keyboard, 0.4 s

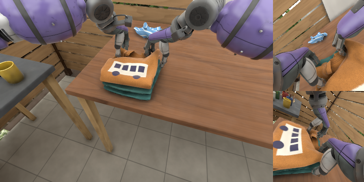R 71 288 409, -3 100 3, -66 -4 75, 54, tips 15 14 125, 21 82 126, 4 84 126, -13 80 121. L -57 286 459, 0 100 0, -26 0 -97, 57, tips 16 -8 124, 21 -80 125, 4 -79 125, -13 -80 122. Base. Head 0 49. Camera 349, 0 75 66, 100 0 0

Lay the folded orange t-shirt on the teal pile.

R> d4 s3 i1 x5 index 0 -3 0 middle 0 -3 0 L> d2 w8 k1 x18 thumb -1 -6 1
